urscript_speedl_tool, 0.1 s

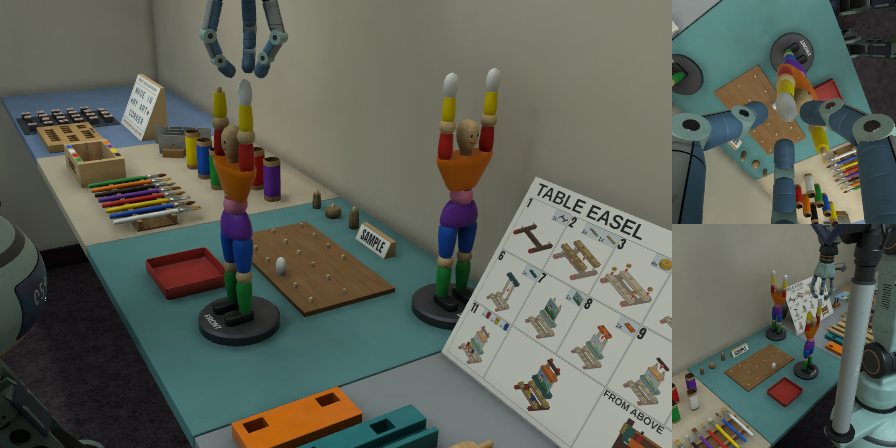R -117 167 915, -1 100 -1, -86 0 50, 30, tips 0 -23 147, 20 11 147, -20 12 147. Base. Camera 593, 1 40 92, 100 -2 0

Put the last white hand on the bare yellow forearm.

speedl(in_tool([-0.017, 0.005, -0.041, 0.00, 0.00, 0.00]), a=5)
rq_move(196)
set_thumb([0.000, -0.048, -0.001])
set_index([0.036, 0.020, 0.000])
set_middle([-0.039, 0.017, 0.000])
set_base([0.000, 0.000, 0.00])
